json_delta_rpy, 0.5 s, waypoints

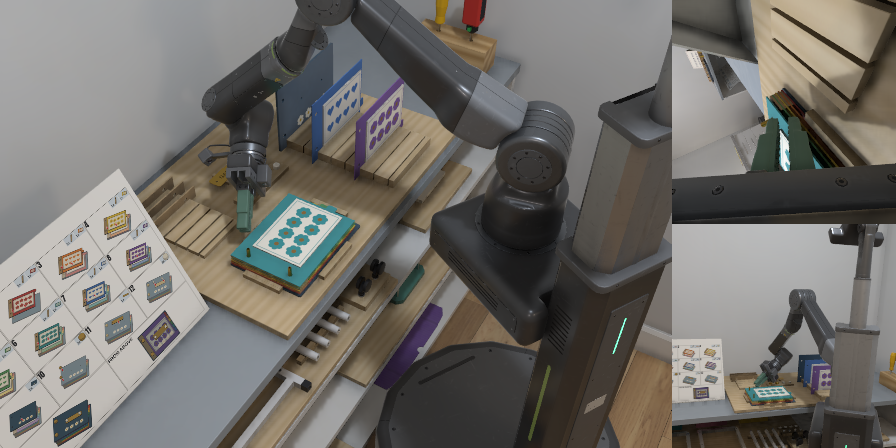R 323 440 857, -76 45 -47, 32 -38 -87, 8. Base. Camera -764 841 1961, 63 -35 -69, -49 -87 -1

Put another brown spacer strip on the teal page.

{"arm": {"position": {"x": 6.8, "y": 5.2, "z": 21.4}, "rotation": {"roll": -3.2, "pitch": -4.9, "yaw": 0.7}, "grip": 0.08}, "base": {"forward": 0.0, "left": 0.1, "turn_left": 0.0}}
